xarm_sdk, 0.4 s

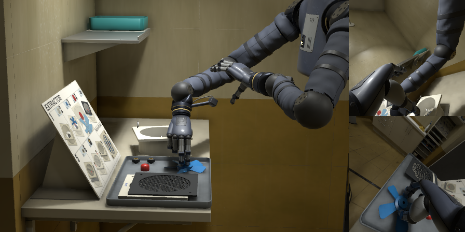R 509 26 38, 0 0 -100, 15 99 0, 44, tips 15 17 124, 24 77 125, 6 77 125, -10 40 66, -22 39 60. L 366 -70 260, 50 -65 -57, -35 45 -82, 96, tips 15 12 123, 21 -106 124, 4 -106 125, -13 -107 122, -28 -104 102. Camera 710 1783 563, -9 -97 -21, -100 9 1
right.set_servo_cartesian([508.5, 26.5, 38.5, 179.9, -0.2, 171.3])
right.set_gripper_position(391)
right.move_thumb(15.1, 17.5, 124.3)
right.move_index(23.6, 76.6, 125.3)
right.move_middle(5.9, 76.6, 125.3)
right.move_ring(-10.0, 40.2, 66.1)
right.move_little(-21.7, 39.3, 59.5)
left.set_servo_cartesian([366.0, -69.5, 259.7, -124.9, -0.1, -142.6])
left.set_gripper_position(850)
left.move_thumb(15.0, 12.0, 123.1)
left.move_index(21.1, -105.7, 124.2)
left.move_middle(4.0, -106.2, 125.3)
left.move_ring(-12.5, -106.9, 121.5)
left.move_little(-28.1, -104.4, 102.2)

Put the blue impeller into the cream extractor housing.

right.set_servo_cartesian([508.6, 26.7, 29.3, 179.9, -0.1, 171.3])
right.set_gripper_position(393)
right.move_thumb(15.0, 17.6, 124.4)
right.move_index(23.6, 76.8, 125.3)
right.move_middle(5.9, 76.8, 125.3)
right.move_ring(-9.3, 40.3, 66.1)
right.move_little(-20.7, 39.5, 59.2)
left.set_servo_cartesian([366.3, -69.4, 259.8, -124.9, 0.0, -142.6])
left.move_index(21.1, -105.6, 124.2)
left.move_middle(3.9, -106.2, 125.3)
